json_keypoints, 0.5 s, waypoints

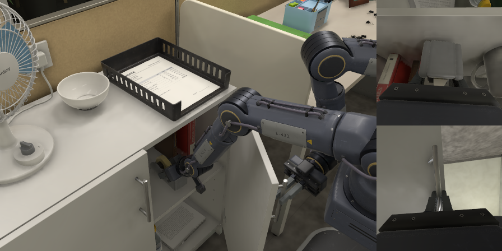R 267 172 693, 15 95 -27, -99 16 0, 12. L 688 187 498, 70 -7 -71, 10 100 0, 58. Camera 8 794 1450, 54 -56 -63, -72 -70 0
{"right": {"points": [249.1, 57.4, 725.4, 282.7, 169.2, 693.4, 251.4, 174.1, 693.4]}, "left": {"points": [603.4, 195.6, 583.2, 691.4, 226.2, 498.0, 683.7, 148.6, 497.9]}}

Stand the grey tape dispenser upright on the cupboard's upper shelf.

{"right": {"points": [247.1, 59.6, 724.5, 274.2, 172.8, 693.6, 254.4, 175.8, 693.6]}, "left": {"points": [606.5, 194.7, 561.8, 694.3, 220.7, 477.1, 687.9, 153.2, 476.9]}}
